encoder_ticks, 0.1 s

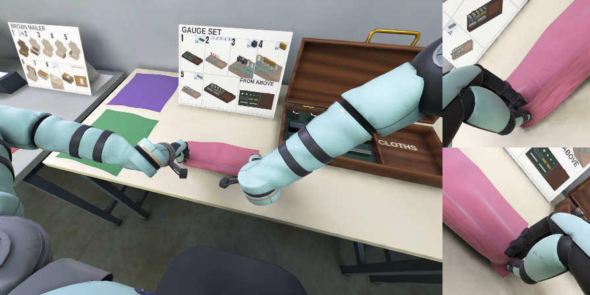R joints 116 19 -121 117 -156 79 -60, 416 7 17, 7 0 -100, 100 0 7, 0, tips 8 36 102, 18 44 104, 3 50 106. L joints 71 78 -94 136 41 -76 121, 417 237 16, 7 0 -100, -100 0 -7, 0, tips 14 -35 103, 18 -46 105, 4 -43 104. Torso joints 238. Base. Head 14 46. Camera 138 22 514, 57 17 -80, 25 -97 -3
3369,2261,674,3377,272,2950,1360,0,8,36,102,18,44,104,3,50,106,2857,2939,983,3601,2510,1182,3429,0,14,-35,103,18,-46,105,4,-43,104,238,0,0,2048,2211,2570

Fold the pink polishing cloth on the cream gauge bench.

3369,2261,674,3377,273,2950,1359,0,17,62,88,16,27,95,4,37,99,2856,2941,983,3600,2509,1184,3427,0,17,-63,87,16,-25,94,4,-36,100,238,0,0,2048,2211,2570
